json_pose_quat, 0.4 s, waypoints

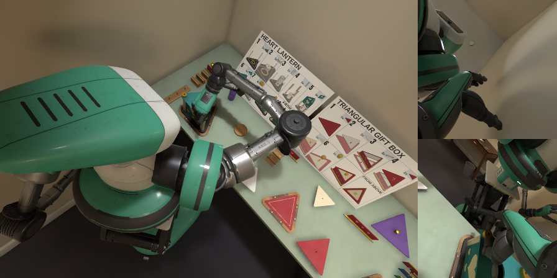R 346 -158 131, -1 1 -100, -92 38 2, 6, tips 14 33 107, 21 63 109, 6 45 71, -10 42 63, -22 40 57. L 223 304 240, 53 65 54, 3 62 -78, 96, tips 15 12 123, 21 -106 124, 4 -106 125, -13 -107 122, -28 -104 102. Base. Camera -99 -195 945, 40 0 -92, 22 -97 10
{"right": {"position": [0.346, -0.158, 0.131], "rotation": [0.004, 0.556, -0.831, -0.007], "gripper": 0.006, "thumb": [0.014, 0.033, 0.107], "index": [0.021, 0.063, 0.109], "middle": [0.006, 0.045, 0.071], "ring": [-0.010, 0.042, 0.063], "little": [-0.022, 0.040, 0.057]}, "left": {"position": [0.223, 0.304, 0.240], "rotation": [0.868, -0.413, 0.243, -0.133], "gripper": 0.096, "thumb": [0.015, 0.012, 0.123], "index": [0.021, -0.106, 0.124], "middle": [0.004, -0.106, 0.125], "ring": [-0.013, -0.107, 0.122], "little": [-0.028, -0.104, 0.102]}, "base": [0.000, 0.000, 0.000]}

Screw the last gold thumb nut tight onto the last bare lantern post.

{"right": {"position": [0.345, -0.157, 0.131], "gripper": 0.008, "thumb": [0.020, 0.029, 0.107], "index": [0.017, 0.065, 0.109], "middle": [0.006, 0.045, 0.070], "little": [-0.022, 0.040, 0.058]}}
